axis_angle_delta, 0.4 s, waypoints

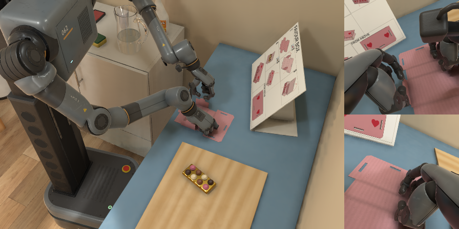R 554 109 0, 4 25 -97, 95 -32 -4, 3, tips 17 32 108, 25 60 108, 6 44 75, -13 40 66. L 510 225 53, -2 -25 -97, -100 2 1, 4, tips 18 -32 108, 25 -60 109, 6 -44 75, -13 -40 66. Base. Camera 659 -809 1136, -17 63 -76, 96 26 0

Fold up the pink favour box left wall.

right position: 0.0 0.0 0.0; rotation: -0.77 0.03 -0.63 0.1; gripper: 0.8; thumb: 0.1 -0.5 0.1; index: 0.1 0.5 0.1; middle: 0.0 0.0 -0.1; ring: 0.0 0.0 0.0
left position: -0.1 0.1 0.2; gripper: 0.7; thumb: 0.0 0.4 0.0; index: 0.1 -0.4 0.0; middle: 0.0 0.0 0.0; ring: 0.0 0.0 0.0
base: 0.0 0.0 0.0
